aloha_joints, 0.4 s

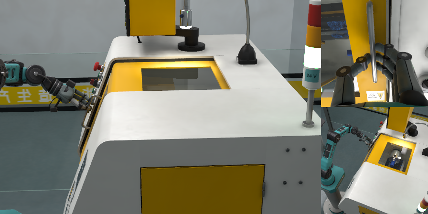R joints -82 34 83 67 27 -61, 350 472 1171, 83 -1 -56, 1 100 0, 1, tips 0 -11 121, 19 7 122, 0 5 123, -19 3 122. Camera 529 -1418 1871, 5 94 -35, 100 -5 -1
[-1.425, 0.589, 1.443, 1.177, 0.469, -1.058, 0.01, 0.000, -0.011, 0.121, 0.019, 0.007, 0.122, 0.000, 0.005, 0.123, -0.019, 0.003, 0.122]

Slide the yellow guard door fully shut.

[-1.428, 0.599, 1.425, 1.179, 0.470, -1.067, 0.00, 0.000, 0.007, 0.111, 0.019, -0.001, 0.119, 0.000, -0.005, 0.118, -0.019, -0.002, 0.120]
